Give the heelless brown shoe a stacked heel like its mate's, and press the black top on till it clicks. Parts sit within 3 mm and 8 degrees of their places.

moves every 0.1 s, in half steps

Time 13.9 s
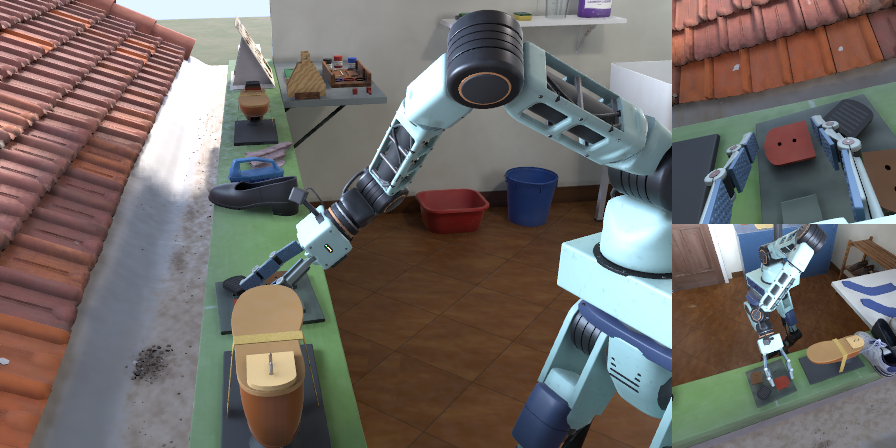C523 R465646508422560483479500598073e547542463

R497516500
R500510500
hold
hold
hold
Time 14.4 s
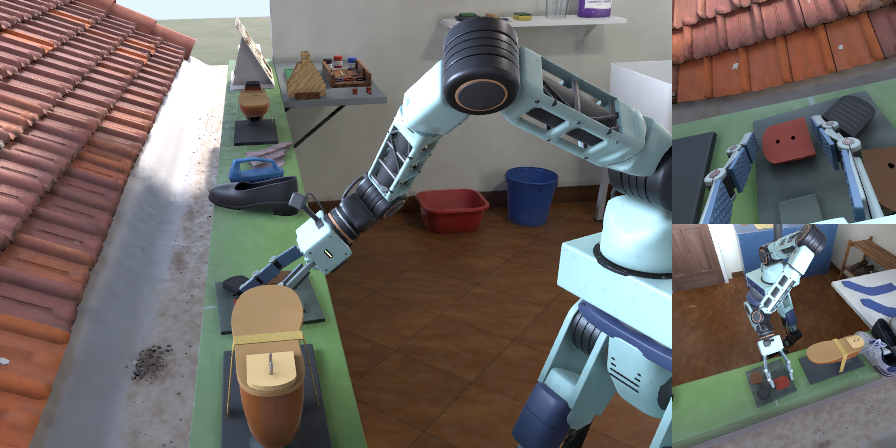C523 R465648508422560484480500598073e546543463

R500500500500500500460
R500500500500500500460
R500500500500500500460
R500500500500500500460
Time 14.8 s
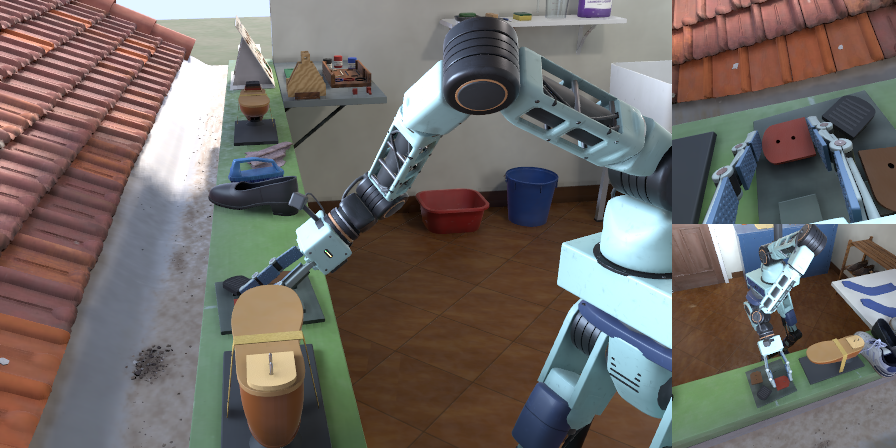C523 R465648508422560484480500598061e546543463

R500500500500500500490
R500500500500500500490
R500492500500500500490
R500476500
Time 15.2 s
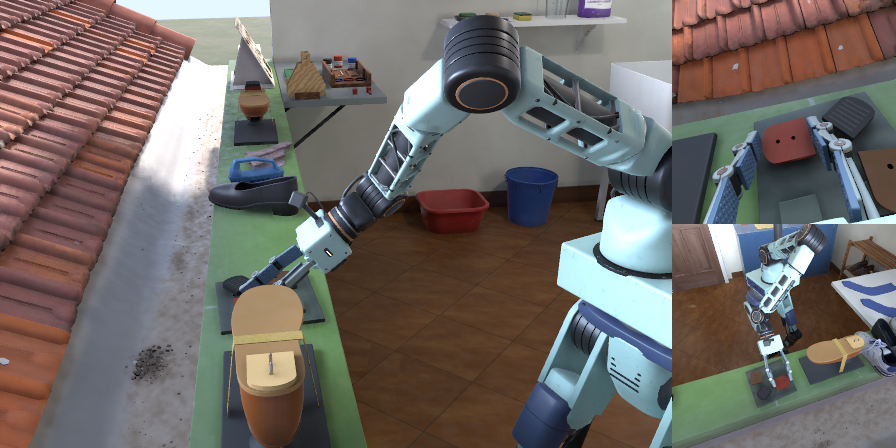C523 R465647508422560484480500598061e546543463

R500450494
R498418486
R498400473
R497400460500500503500
